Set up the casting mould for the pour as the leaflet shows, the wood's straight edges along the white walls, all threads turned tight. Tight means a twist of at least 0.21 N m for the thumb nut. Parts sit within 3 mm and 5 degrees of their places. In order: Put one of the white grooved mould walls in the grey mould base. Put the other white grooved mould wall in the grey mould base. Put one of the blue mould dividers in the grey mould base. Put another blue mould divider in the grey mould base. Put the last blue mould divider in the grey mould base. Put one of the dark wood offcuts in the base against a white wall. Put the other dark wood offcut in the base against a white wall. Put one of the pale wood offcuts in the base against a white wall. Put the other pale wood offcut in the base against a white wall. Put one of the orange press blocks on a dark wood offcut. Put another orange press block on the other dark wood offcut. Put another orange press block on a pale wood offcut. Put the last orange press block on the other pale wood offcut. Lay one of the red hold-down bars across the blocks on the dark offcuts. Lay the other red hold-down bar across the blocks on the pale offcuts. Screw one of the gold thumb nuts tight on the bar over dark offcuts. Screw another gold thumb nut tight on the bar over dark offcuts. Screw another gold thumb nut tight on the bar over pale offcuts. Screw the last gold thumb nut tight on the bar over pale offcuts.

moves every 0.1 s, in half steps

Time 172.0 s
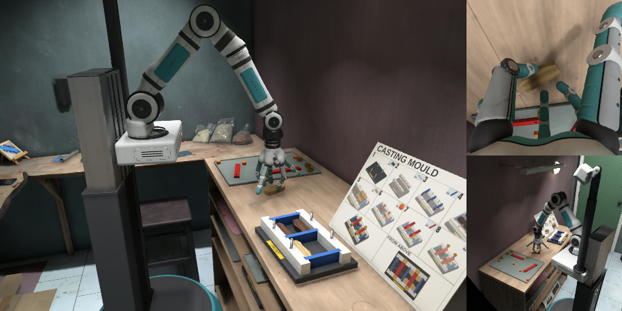C519 R531639555500600500436500577046t500470647i609465633m518525647r482525647l387464629e474491554

Rt500506498i501499499m497496498r503495498l505501504
Rt500501500i503499497m500499500r500499500l500499500
R497498499t500503499i501499499m498498499r501498499l501500500
R497502499t500503499i498501502m498497499r502498499l505502504
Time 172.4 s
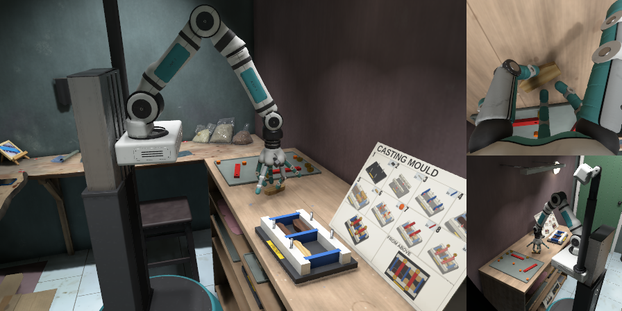C519 R531639555500600500436500577040t500474646i612464630m517523646r483523646l389464631e474491554

R497510499502500499500t500499500i501500499m500501500r500501500l499500499
R497520499t500497501m501501501r500501501
R499524498
R499516498i503499497
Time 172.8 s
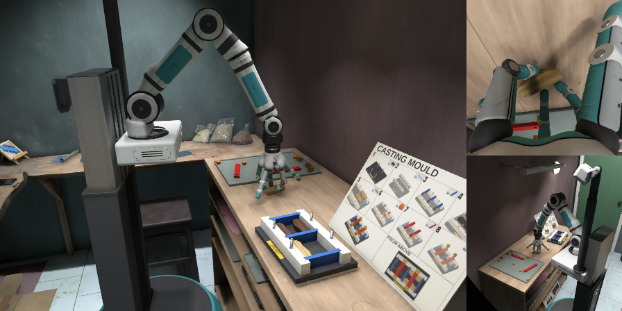C519 R531644555500600500436500577041t500472646i610464632m517523646r483523646l388463630e477494554

Rl499500499
hold
Rt500501500m499499500r501499500
Rt500504500i502499498m497497500r502496500
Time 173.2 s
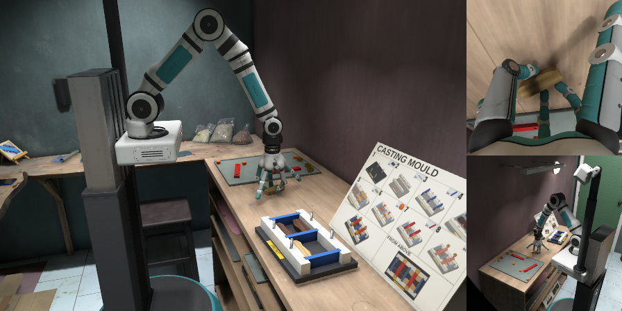C519 R531644555500600500436500577040t500472646i611464631m517523646r484523646l387464629e477494554

Rm497496500
Rt500504500r503496500
Rt500500501m500499500r500499500
Rt500503498i500500499m499498498r502497498l502500502
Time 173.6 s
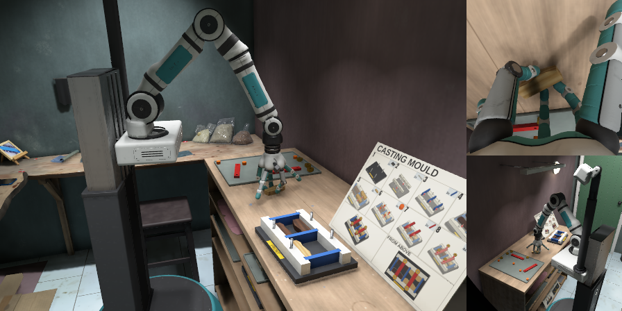C519 R531644555500600500436500577036t500474647i612464630m515521647r485521647l387463629e477494554

Rt500505497i497501503m498496498r502496498l505501504
Ri495502504l506502505
Rt500506498i496502504m498496499l506502505
Ri496501503l506502505
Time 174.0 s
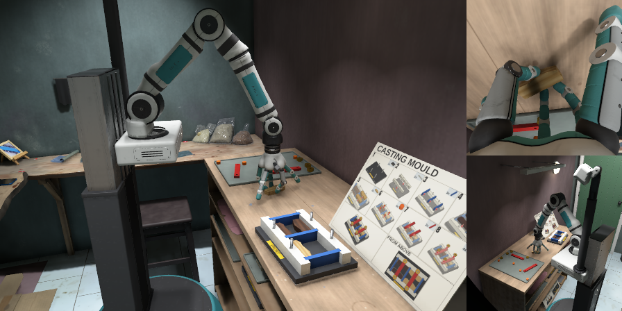C519 R531644555500600500436500577034t500475646i606466635m515520646r485520646l394465634e477494554

Ri495502504r502496498l506502505
R499494496t500505498i496501503l506502504
R500468487i496501503l506502504
R501440474500504500500l505502504
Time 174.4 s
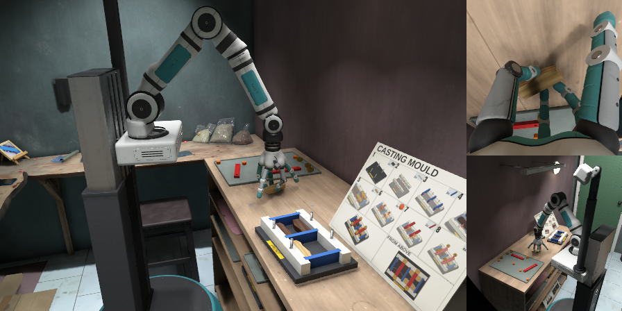C519 R531640553500600500437500577034t500475646i601467639m514520646r486520646l401468640e476493553

R508428440500522500500l505502503
R514432404500540500500
R519446381501556502500l501500500
R519458374501564502500i501500499r502496499l501500500
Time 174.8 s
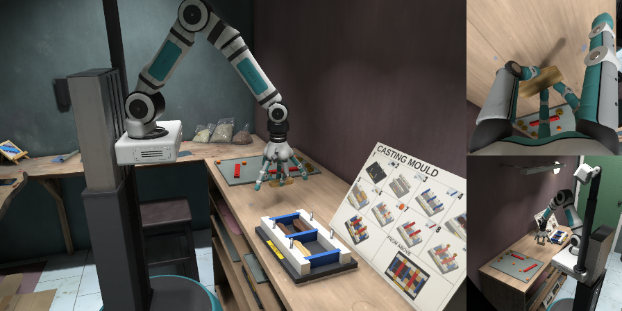C519 R534626532500600501466499594034t500475646i600467640m514520646r486520646l405469642e468487545

R520468372500570500500
R519474370498576501500i500500499
R519480370498580501500i498501501
R519486370498580501500i496501502l499500500
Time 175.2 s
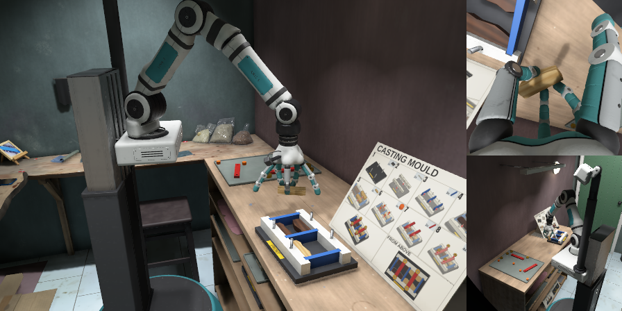C519 R538621504500600501524499597034t500475646i600468639m514520646r486520647l406469642e468489533

R519490370500580500500i495501503
R521492369500578500500
R519498370498576501500
R519504370498572501500
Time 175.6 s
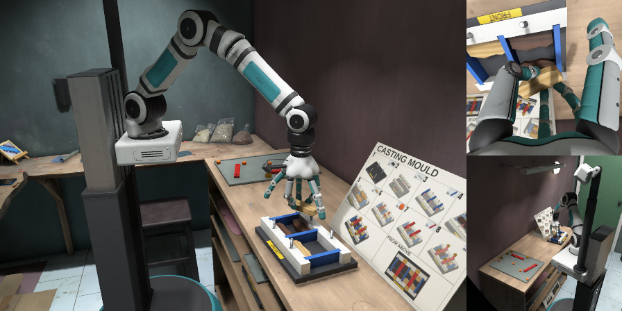C519 R542620478500600501570499572034t500475646i595469642m514520646r486520647l405469642e472497520

R519510374497566499500
R516518384497556499500
R512528415499540498500
R507534449499522498500
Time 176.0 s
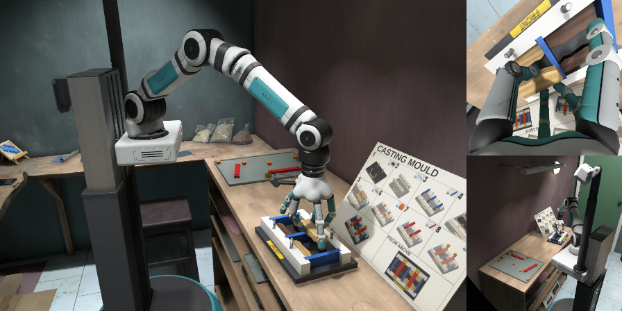C519 R546625453500600501593500537034t500475646i595469642m514520646r486520647l405469642e476510507

R503522478497508499500
R501506496498502501500
R499498503
hold
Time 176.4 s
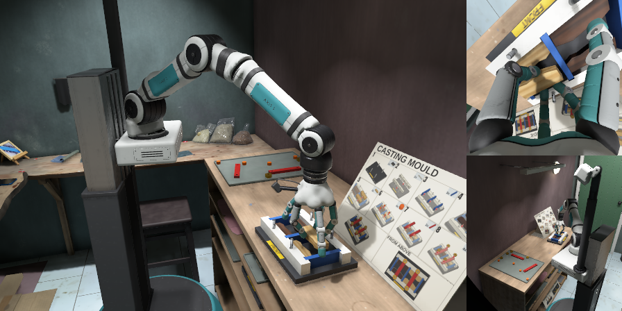C519 R546628450500600501594500533034t500475646i595469642m514520646r486520647l405469642e477514505

hold
R499496503499500498500
R499498503
R499500503499498498500
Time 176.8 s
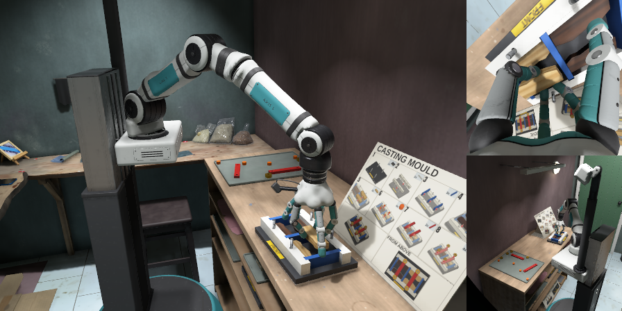C519 R546628450500600500594500533034t500475646i595469642m514520646r486520647l405469642e477514505

R499504503
R499512503
R499518503
R499518503
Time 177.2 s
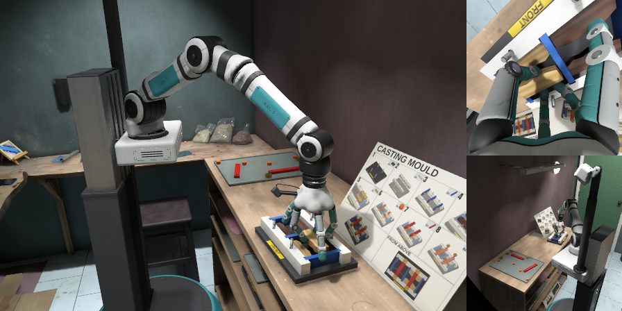C519 R546632451501600500594499534034t500475646i595469642m514520646r486520647l405469642e478515504

R498516501
R498518501
R498514501
hold
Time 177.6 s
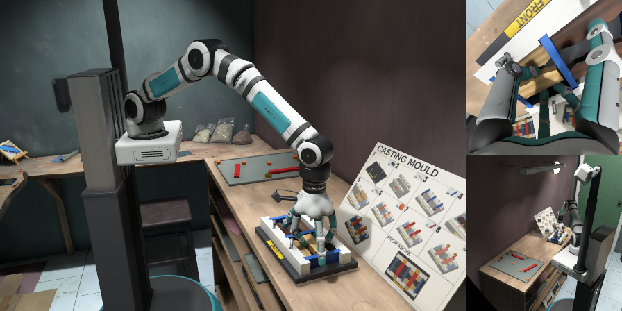C519 R546635451501600500594499534034t500475646i595469642m514520647r486520647l405469642e478517504

hold
Rt500504499m499497499r501496499
Rt500501500m500499500r500499500
Rt500499500m500501500r500501500
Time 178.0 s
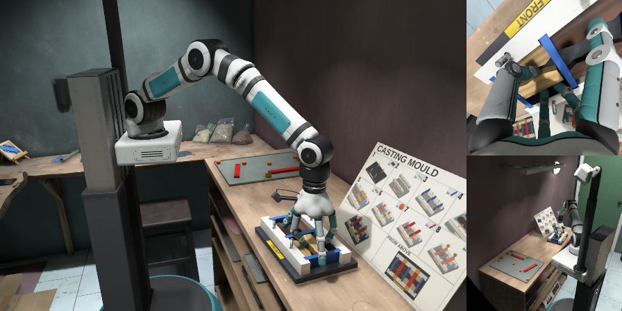C519 R547635451501600500594499534035t500475646i595469642m515521647r485521647l405469642e479517504

hold
Rt500499500m501500500r499501500
R496500501500500500500t500498500m501500500
Rt500497500m502502499r498502499
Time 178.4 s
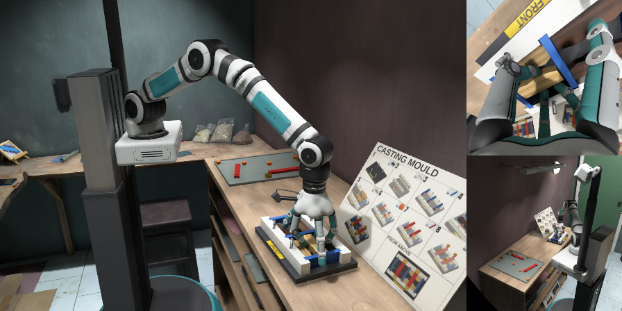C519 R546635451501600500594499534037t500475646i595469642m515522647r485522647l405469642e479517504

Rt500496500
Rt500496501r498502500
Rt500496501
Rm501501501
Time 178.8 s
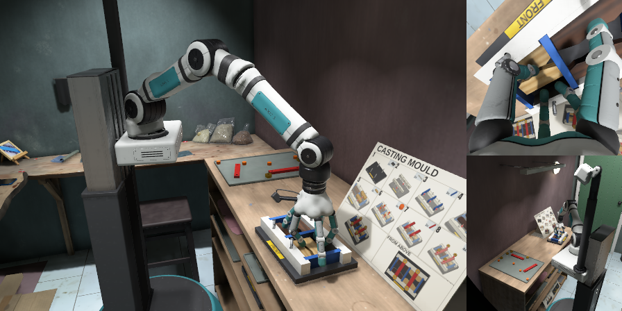C519 R546635450500600500594499534041t500472646i595469642m516523646r483523647l405469642e479517504

Rm500500501
R499498503t500497501
R499494503
R498490501t500498501i518495487m500499500r501499500l482494487
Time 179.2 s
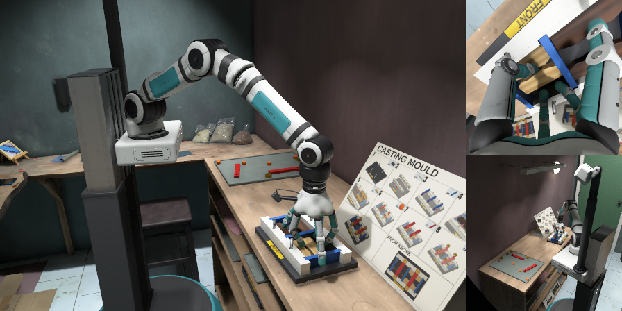C519 R546635451500600500594500534043t500470646i595469642m516523647r483523647l405469642e478517504

R495490498499500503500t500504501m497496500r503496500
R494494494498500505500t500509500m495493500r505493500
R494498494496500508500t500511500m494491500r507491500
R494498494496500508500t500511500m494491500r506491500
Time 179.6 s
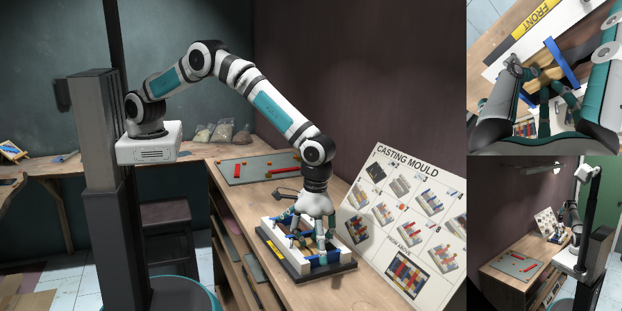C519 R545634449497600499594503534028t500477647i612464630m513518647r487518647l388463630e479518504

R495496493498500507500t500505500m497495500r504495500
R494496494498500505500t500505499m497496499r503497499
R494498494496502506500t500506497i499500500m496495497r504495497l501500501
R494498494496502508500t500502500i500499500m499499500r501499500l500500499
